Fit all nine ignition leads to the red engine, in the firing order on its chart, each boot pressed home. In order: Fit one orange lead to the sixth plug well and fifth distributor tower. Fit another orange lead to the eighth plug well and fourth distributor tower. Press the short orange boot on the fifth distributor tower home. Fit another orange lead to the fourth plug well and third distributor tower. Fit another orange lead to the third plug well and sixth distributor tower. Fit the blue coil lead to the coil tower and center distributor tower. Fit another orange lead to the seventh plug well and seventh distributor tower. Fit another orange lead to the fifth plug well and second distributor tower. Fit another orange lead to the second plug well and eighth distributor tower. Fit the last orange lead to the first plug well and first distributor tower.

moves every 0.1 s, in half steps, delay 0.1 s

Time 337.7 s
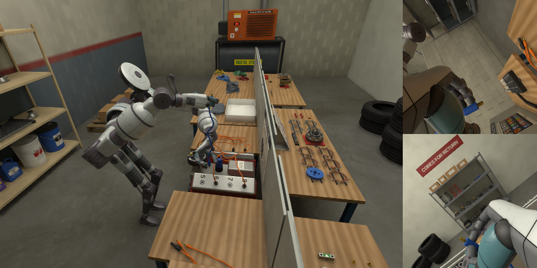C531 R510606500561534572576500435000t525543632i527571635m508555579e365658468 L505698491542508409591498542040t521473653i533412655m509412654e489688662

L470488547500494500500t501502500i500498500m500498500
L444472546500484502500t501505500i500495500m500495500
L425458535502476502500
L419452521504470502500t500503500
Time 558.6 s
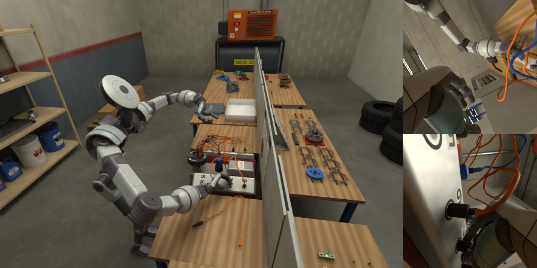C531 R537774526586549511519448584008t523540653i532575655m508561650e430701418 L514677587577515438563499578044t521474653i534409654m509409654e417688722

hold
R502518510
R500508502
R500500500i497471488m498485492
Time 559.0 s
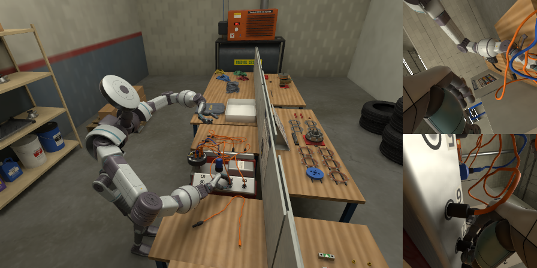C531 R537774526586550511519449584007t523540653i532575655m508561650e429700417 L515678587577515438563500578044t521474653i534409654m509409654e417688722

R500496500
R500494500
hold
hold
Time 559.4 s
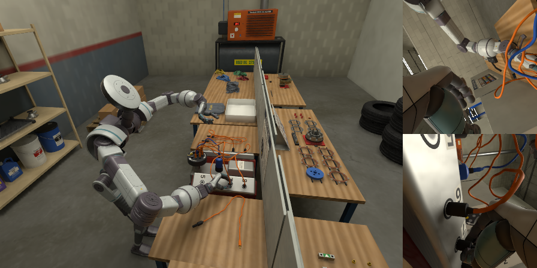C531 R537773526586550511519449584006t525541653i527576655m509560650e429700416 L515678587577515438563500578044t521474653i534409654m509409654e417688722

hold
hold
hold
hold
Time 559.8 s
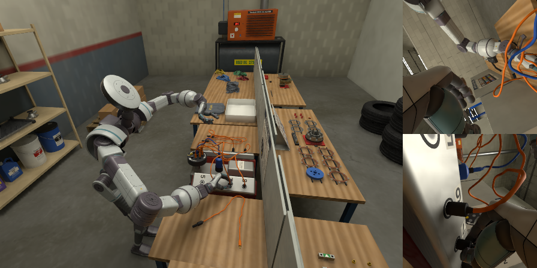C531 R537773525586550511519449584006t525542653i527576655m509560651e429700416 L515678587577515438563500578044t521474653i534409654m509409654e417688722

hold
Rt503549474i501469487m498485490
hold
hold
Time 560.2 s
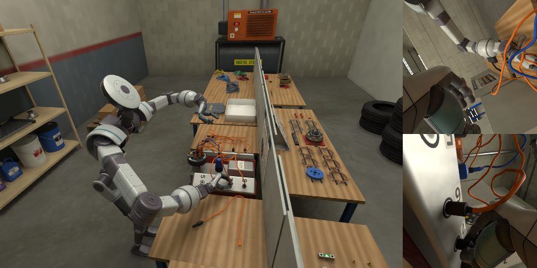C531 R538773525586550511519449584004t527542653i537576656m508557649e429700416 L515678587577515438563500578044t521474653i534409654m509409654e417688722

hold
Rt502551474i489470488m499489494
hold
hold
